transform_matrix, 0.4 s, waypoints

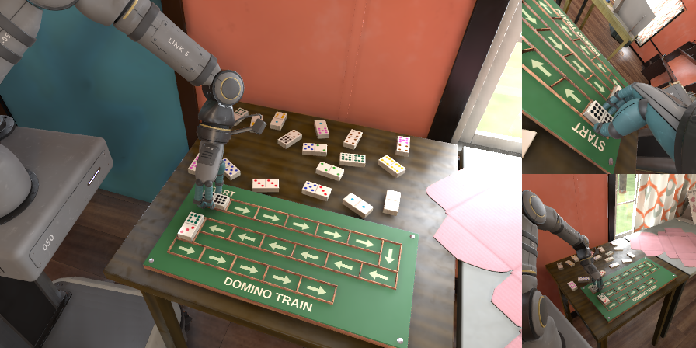R 398 154 33, 0 0 -100, -17 -99 0, 28, tips 13 19 105, 18 59 106, 3 59 106. Base. Camera 610 -351 637, -15 69 -71, 98 20 -2
matrix: 0.985 -0.170 0.001 0.398 -0.170 -0.985 -0.001 0.154 0.001 0.000 -1.000 0.033; gripper: 0.028; thumb: 0.013 0.019 0.105; index: 0.018 0.059 0.106; middle: 0.003 0.059 0.106
base: 0.000 0.000 0.000

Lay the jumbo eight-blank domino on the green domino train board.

matrix: 0.999 -0.036 0.001 0.395 -0.036 -0.999 -0.002 0.183 0.002 0.002 -1.000 0.058; gripper: 0.040; thumb: 0.013 0.013 0.105; index: 0.018 0.066 0.106; middle: 0.003 0.065 0.106
